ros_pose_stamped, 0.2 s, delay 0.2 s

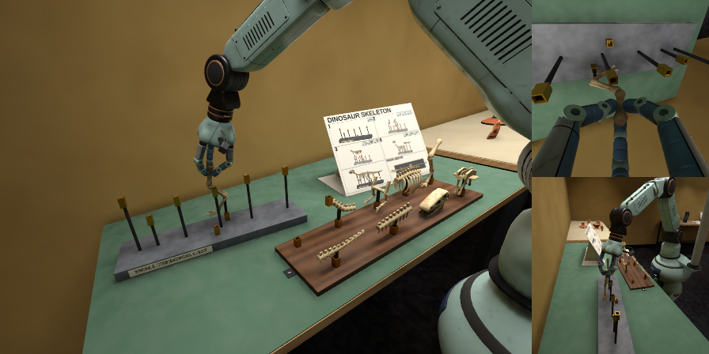R 546 319 186, 28 24 -93, 57 73 36, 9, tips 0 -13 146, 11 6 146, -10 6 146. Base. Camera -64 464 408, 82 -42 -39, -49 -87 -9
pose: {position: {x: 0.5459, y: 0.3188, z: 0.1860}, orientation: {x: 0.327, y: 0.926, z: 0.163, w: 0.095}}
gripper: {position: 0.0088}
thumb: {thumb_x: 0.0000, thumb_y: -0.0126, thumb_z: 0.1461}
index: {index_x: 0.0110, index_y: 0.0064, index_z: 0.1458}
middle: {middle_x: -0.0104, middle_y: 0.0059, middle_z: 0.1458}
base: {forward: 0.0000, left: 0.0000, turn_left: 0.000}

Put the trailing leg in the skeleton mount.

pose: {position: {x: 0.5481, y: 0.3202, z: 0.1781}, orientation: {x: 0.328, y: 0.927, z: 0.159, w: 0.087}}
gripper: {position: 0.0000}
thumb: {thumb_x: 0.0000, thumb_y: -0.0043, thumb_z: 0.1417}
index: {index_x: 0.0010, index_y: -0.0009, index_z: 0.1397}
middle: {middle_x: -0.0004, middle_y: 0.0008, middle_z: 0.1407}
base: {forward: -0.0002, left: -0.0002, turn_left: 0.000}
